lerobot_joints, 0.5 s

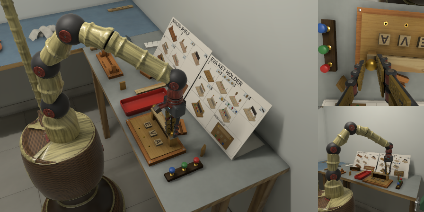R joints 38 4 26 88 0 62 -45, 463 -335 116, -1 0 -100, -13 99 1, 24. Torso joints 98. Base. Camera 44 -1112 1073, 30 67 -68, 91 -42 0
{"j1.pos": 37.7, "j2.pos": 4.1, "j3.pos": 26.2, "j4.pos": 88.0, "j5.pos": -0.3, "j6.pos": 62.4, "j7.pos": -44.8, "grip.pos": 18, "t1.pos": 97.9, "forward.pos": 0.0, "left.pos": 0.0, "turn_left.pos": 0.0}

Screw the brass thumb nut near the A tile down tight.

{"j1.pos": 37.9, "j2.pos": 4.0, "j3.pos": 26.2, "j4.pos": 88.1, "j5.pos": 0.0, "j6.pos": 61.8, "j7.pos": -17.6, "grip.pos": 0, "t1.pos": 97.8, "forward.pos": 0.0, "left.pos": 0.0, "turn_left.pos": 0.0}
